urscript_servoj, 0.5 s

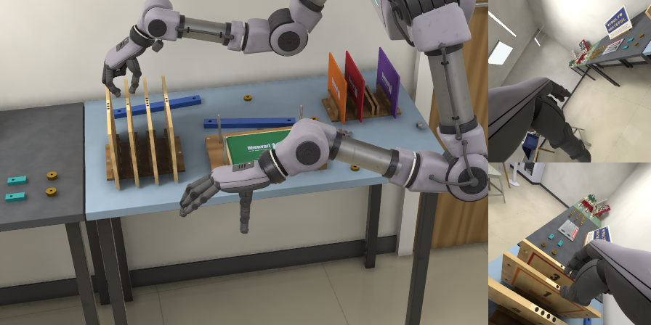R joints 27 2 76 5 -67 -6, 635 -277 221, -1 0 -100, 100 8 -1, 21, tips 15 29 124, 22 65 125, 5 65 125, -11 40 66, -27 37 60. L joints -20 18 130 0 -50 0, 433 342 297, 41 23 -89, -91 21 -36, 96, tips 15 12 123, 26 -105 124, 5 -106 125, -16 -106 122, -40 -102 103. Torso joints 645. Base. Camera 445 1501 1264, -5 -81 -59, -100 8 -3
servoj([0.4794, 0.0339, 1.3308, 0.0901, -1.1738, -0.0988]) # right
rq_move(200) # right
set_thumb([0.015, 0.029, 0.124]) # right
set_index([0.022, 0.065, 0.125]) # right
set_middle([0.005, 0.065, 0.125]) # right
set_ring([-0.011, 0.040, 0.066]) # right
set_little([-0.027, 0.037, 0.060]) # right
servoj([-0.3517, 0.3131, 2.2694, -0.0009, -0.8675, -0.0017]) # left
rq_move(0) # left
set_thumb([0.015, 0.012, 0.123]) # left
set_index([0.026, -0.105, 0.124]) # left
set_middle([0.005, -0.106, 0.125]) # left
set_ring([-0.016, -0.106, 0.122]) # left
set_little([-0.040, -0.102, 0.103]) # left
set_torso([0.645])
set_base([0.000, 0.000, 0.0000])

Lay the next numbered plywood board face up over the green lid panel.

servoj([0.4647, 0.0337, 1.2977, 0.0915, -1.1162, -0.0981]) # right
rq_move(201) # right
set_index([0.022, 0.064, 0.125]) # right
set_ring([-0.012, 0.040, 0.065]) # right
set_base([0.000, 0.000, -0.0001])
